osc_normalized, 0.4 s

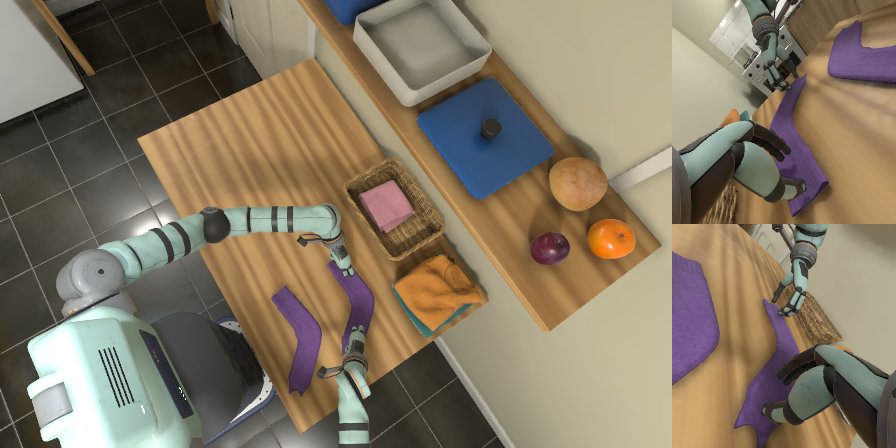R 485 -158 29, 5 4 -100, 77 64 7, 34, tips 13 16 105, 17 63 106, 4 63 105. L 571 40 29, 1 -7 -100, -10 99 -7, 34, tips 13 -16 104, 18 -63 105, 3 -63 105. Base. Camera 345 -118 1221, 23 22 -95, 84 -54 8

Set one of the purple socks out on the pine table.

[0.004, 0.000, -0.082, 0.000, 0.000, 0.000, 0.16, 0.000, 0.000, 0.000, 0.000, 0.000, 0.000, 0.000, 0.000, 0.000, 0.002, -0.002, -0.098, 0.000, 0.000, 0.000, 0.15, 0.000, 0.000, 0.000, 0.000, 0.000, 0.000, 0.000, 0.000, 0.000, 0.000, 0.000, 0.000]
